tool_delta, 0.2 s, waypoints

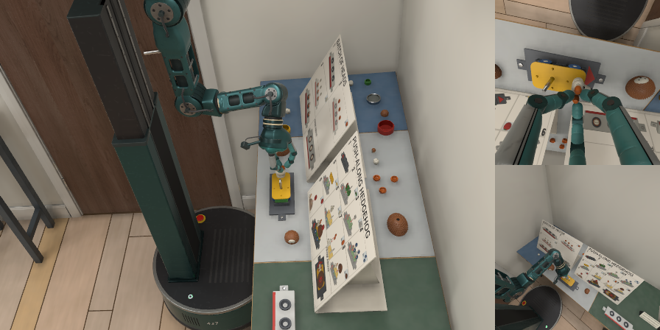R -57 1328 1208, 11 99 -4, 37 0 93, 12, tips 0 -15 153, 12 7 156, -13 7 153. Base. Camera 1417, -9 73 67, 99 12 0

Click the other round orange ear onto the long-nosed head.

R498498503500499500488t500510495i484491489m513492493 B500500500
